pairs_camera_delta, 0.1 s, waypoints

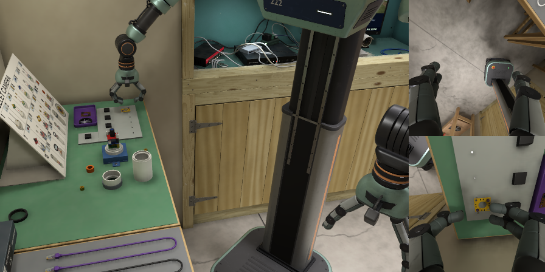R -301 -134 1594, -6 85 53, -98 7 -21, 40, tips 0 -29 129, 12 28 131, -12 28 131. L 294 193 725, -4 84 54, -76 -37 53, 126, tips 0 75 145, 12 -74 147, -12 -74 147. Base. Camera 1627, 3 -85 -53

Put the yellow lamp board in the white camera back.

R: position x=-12 y=+6 z=+10 rotation rx=-0.4 ry=+0.2 rz=-0.8 grip=+1 thumb thumb_x=+0 thumb_y=-1 thumb_z=+0 index index_x=+0 index_y=+0 index_z=+0 middle middle_x=+0 middle_y=+0 middle_z=+0 | L: position x=-15 y=-6 z=+3 rotation rx=-0.3 ry=+0.3 rz=-0.5 | base forward=+2 left=-4 turn_left=+0.0
